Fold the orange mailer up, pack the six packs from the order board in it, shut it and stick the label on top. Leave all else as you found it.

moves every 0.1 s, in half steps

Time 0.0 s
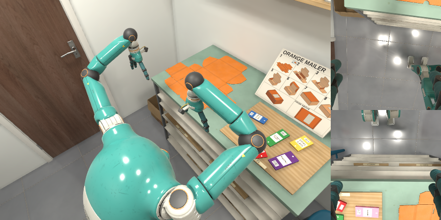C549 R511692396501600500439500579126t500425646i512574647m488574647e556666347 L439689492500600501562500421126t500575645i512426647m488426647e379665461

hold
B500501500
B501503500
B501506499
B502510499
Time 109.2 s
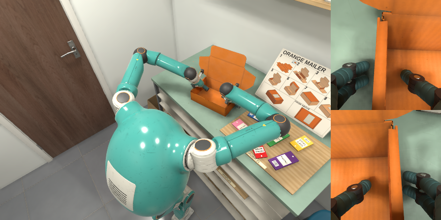C549 R573740460532587538576500435046t500469645i512533646m488533646e591682374 L531740500534586538575500434046t500531645i512468646m488467645e444669501

Li500501500
R500496502 L499502504m500492502
R500492502 L499498504m500495502
R500486500498500500500 L496490503m500497502
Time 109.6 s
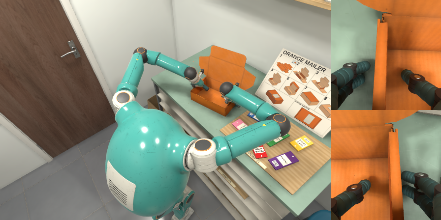C549 R573739460532587538576500435045t500469645i512531647m488531647e591682374 L531740500533586538575500434050t500531646i512469646m488460647e444669501

R499478496496500503500 L496480499496500503500m500500501
R497456490495500505500 L491454491493500505500m500507500
R494432485489500510500 L484428486489500510500m500509499
R493414481485500512500 L478408483487500512500m500508499e485444490
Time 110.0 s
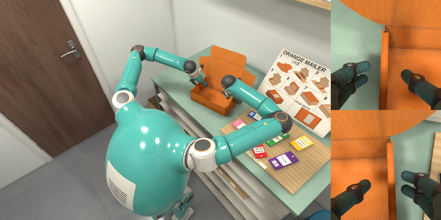C549 R572730459529589534576500435045t500469645i512531647m488531647e591677373 L529731498530589534575500434048t500531646i512469646m488465647e441664500

R493410477483500512500 L472404486486500514500
R496426470485500512500 L454414500486500514500
R497448462485500512500 L434428519487500512500
R500466458487500512500 L420442533489500510500m500501500
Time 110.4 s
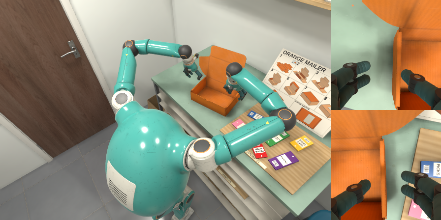C549 R571715452520595524576500435045t500469645i512531647m488531647e590669371 L519713498522594525575500434046t500531646i512469646m488469647e433654499

R502476457489500510500 L415450540491500509500
R504484455487500510500 L413456542491500509500
R502484455489500508500 L416458539491500507500
R501486464491500507500 L430466534493500507500e442492490
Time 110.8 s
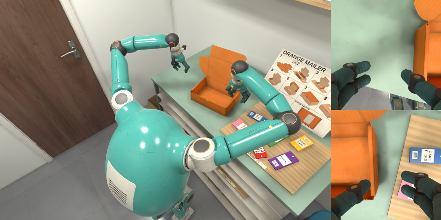C549 R571710442514598517576500435045t500469645i512531647m488531647e592666365 L500703506517597518575499434045t500531646i512469646m488469647e416653498

R503490473493500505500e502488484 L449474525495500505500e462492491
R502496488 L474486514e481494494
hold
R500502500
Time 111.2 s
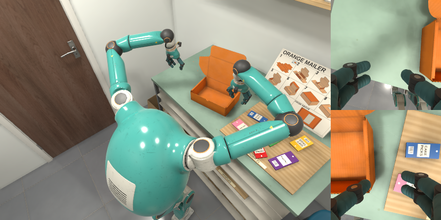C549 R571709439511598514576500435045t500469645i512531647m488531647e592664363 L493699509515598516575499434045t500531646i512469646m488469647e410652497

hold
R501500496500498500500t500496500i500504500m500504500
R511502480498492500500t500487500i500512500m500512500
R523506461496484501500t500479500i500520500m500520500
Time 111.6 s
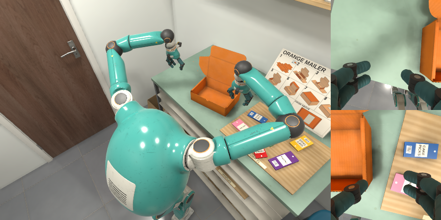C549 R572709437511599513578500437053t500464645i512534647m488534647e592665361 L493699509515598516575499434045t500531646i512469646m488469647e410652497

R536512439496476501500t500475500i500525500m500526500
R544514423496470501500t500473500i500527500m500525500
R547514417494466501500t500475499i500524499m500527498
R549514415494464501500t500481497i500520497m500520497
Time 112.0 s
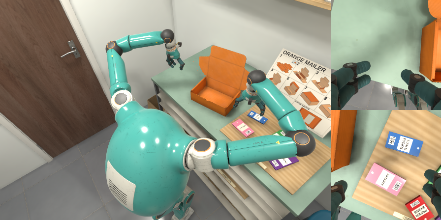C549 R582712419507599511591498458123t500429646i512569647m488569647e594666344 L493699509515598516575499434045t500531646i512469646m488469647e411652497

R549514415494464501500i500512497
R549514415492466501500t500495499
R549514415492466501500t500497499
R549516417494466501500t500499500m500501500
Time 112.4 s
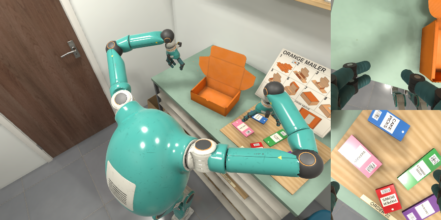C549 R593715401504600508598498483126t500421643i512577645m488577645e590665324 L493699509515598516575499434045t500531646i512469646m488469647e410652497

R547518417494466501500
R547520417494466501500
R547524417494464501500
R547528417492464501500
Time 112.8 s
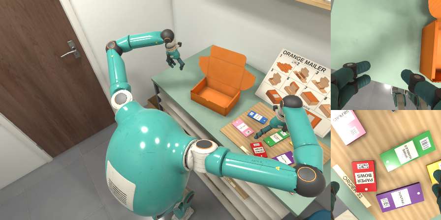C549 R602720383501600504600499509126t500421644i512577645m488578645e584662309 L493699509515598516575499434045t500531646i512469646m488469647e410652497

R548530419492466499500
R545530425494468499500
R536524439496474501500
R526518454496482501500
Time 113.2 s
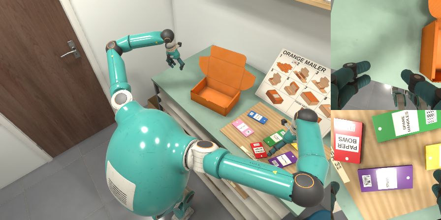C549 R611726368500600501596500529126t500421644i512577645m488578645e578658302 L493699509515598516575499434045t500531646i512469646m488469647e411652497

R513510476498490500500
hold
R500500500
hold
R500504500t500497498i500503498m500503498
